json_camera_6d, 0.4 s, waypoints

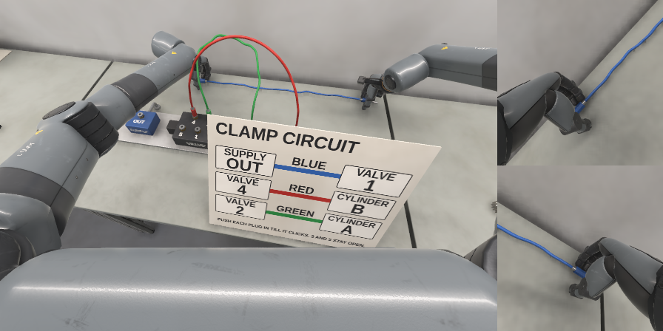R 430 -240 745, 4 46 89, 33 -85 42, 38, tips 16 17 124, 26 72 125, 6 72 125, -13 40 66. L -181 -332 794, -4 43 90, -37 83 -41, 40, tips 16 -16 124, 26 -72 125, 6 -72 124, -13 -41 67. Base. Head 0 62. Camera 560, 0 -47 -88
{"right": {"position": [0.430, -0.240, 0.745], "rotation": [-0.942, -0.277, 0.189, 0.332, -0.846, 0.417], "gripper": 0.038, "thumb": [0.016, 0.017, 0.124], "index": [0.026, 0.072, 0.125], "middle": [0.006, 0.072, 0.125], "ring": [-0.013, 0.040, 0.066]}, "left": {"position": [-0.181, -0.332, 0.794], "rotation": [0.929, 0.347, -0.129, -0.369, 0.833, -0.413], "gripper": 0.040, "thumb": [0.016, -0.016, 0.124], "index": [0.026, -0.072, 0.125], "middle": [0.006, -0.072, 0.124], "ring": [-0.013, -0.041, 0.067]}, "base": [0.000, 0.000, 0.000], "head": [0.000, 1.081]}

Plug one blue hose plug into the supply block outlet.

{"right": {"position": [0.431, -0.240, 0.751], "rotation": [-0.942, -0.275, 0.191, 0.332, -0.847, 0.415], "gripper": 0.000, "thumb": [0.019, 0.044, 0.117], "index": [0.024, 0.057, 0.121], "middle": [0.006, 0.057, 0.120], "ring": [-0.013, 0.040, 0.063]}, "left": {"position": [-0.181, -0.331, 0.800], "rotation": [0.929, 0.347, -0.130, -0.368, 0.835, -0.409], "gripper": 0.001, "thumb": [0.019, -0.043, 0.117], "index": [0.025, -0.056, 0.122], "middle": [0.006, -0.057, 0.120], "ring": [-0.013, -0.041, 0.064]}, "base": [0.000, 0.000, 0.000], "head": [0.000, 1.080]}
